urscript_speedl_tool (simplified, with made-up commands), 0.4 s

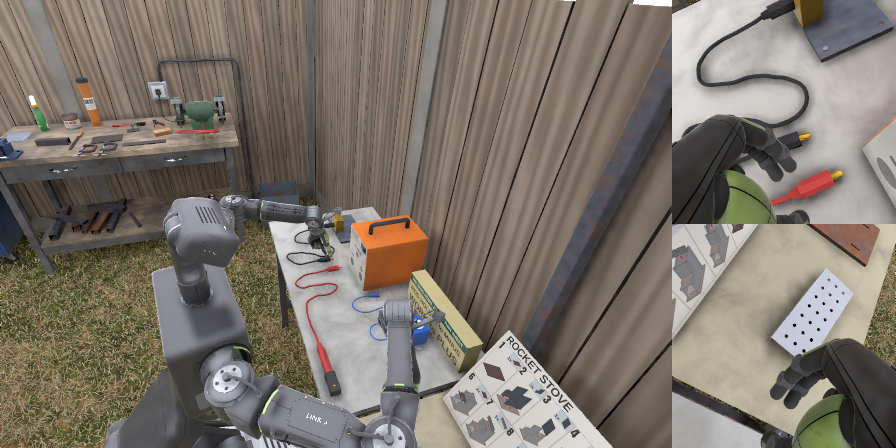R 199 856 561, -2 92 39, 23 38 -89, 27, tips 14 25 124, 24 68 126, 6 67 125, -10 40 66, -22 39 59. L -7 943 1178, 38 89 -25, 30 -37 -88, 34, tips 15 -22 125, 24 -71 125, 6 -71 125, -10 -40 66, -22 -39 59. Base. Camera 1047, 2 56 83, 100 -3 0

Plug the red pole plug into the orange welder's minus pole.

right: speedl(in_tool([0.000, -0.002, 0.000, 0.00, 0.00, 0.00]), a=5)
right: rq_move(183)
right: set_thumb([0.000, 0.000, 0.000])
right: set_index([0.000, 0.000, 0.000])
right: set_middle([0.000, 0.000, 0.000])
right: set_ring([0.000, 0.000, 0.000])
right: set_little([0.000, 0.000, 0.000])
left: speedl(in_tool([-0.005, 0.001, -0.006, 0.18, 0.00, 0.07]), a=5)
left: rq_move(166)
left: set_thumb([0.000, 0.000, 0.000])
left: set_index([0.000, 0.000, 0.000])
left: set_middle([0.000, 0.000, 0.000])
left: set_ring([0.000, 0.000, 0.000])
left: set_little([0.000, 0.000, 0.000])
set_base([0.000, -0.001, 0.000])
